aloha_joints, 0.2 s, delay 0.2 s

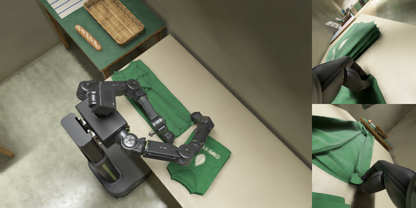R joints 79 55 -104 76 133 -53 -83, 527 -261 15, 1 5 -100, 13 99 5, 2, tips 12 28 106, 18 42 105, 3 43 106, -11 38 102, -23 40 92. L joints 58 -12 -92 88 46 -62 22, 301 -260 15, 0 6 -100, -17 98 6, 1, tips 11 -28 105, 16 -42 105, 4 -41 106, -11 -39 102, -23 -40 92. Torso joints 688. Base. Camera -84 -728 2030, 23 33 -92, 77 -64 -4
[1.016, -0.203, -1.598, 1.543, 0.810, -1.086, 0.378, 0.01, 0.011, -0.028, 0.105, 0.016, -0.042, 0.105, 0.004, -0.041, 0.106, -0.011, -0.039, 0.102, -0.023, -0.040, 0.092, 1.380, 0.953, -1.808, 1.334, 2.319, -0.920, -1.448, 0.02, 0.012, 0.028, 0.106, 0.018, 0.042, 0.105, 0.003, 0.043, 0.106, -0.011, 0.038, 0.102, -0.023, 0.040, 0.092, 0.688, 0.000, 0.000, 0.000]

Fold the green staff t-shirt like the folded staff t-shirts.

[1.016, -0.192, -1.590, 1.557, 0.808, -1.085, 0.387, 0.00, 0.014, -0.050, 0.097, 0.016, -0.030, 0.100, 0.004, -0.035, 0.103, -0.011, -0.039, 0.102, -0.023, -0.041, 0.092, 1.386, 0.953, -1.810, 1.339, 2.314, -0.922, -1.436, 0.00, 0.014, 0.053, 0.096, 0.017, 0.031, 0.100, 0.004, 0.036, 0.103, -0.011, 0.039, 0.102, -0.023, 0.040, 0.092, 0.687, 0.000, 0.000, 0.000]
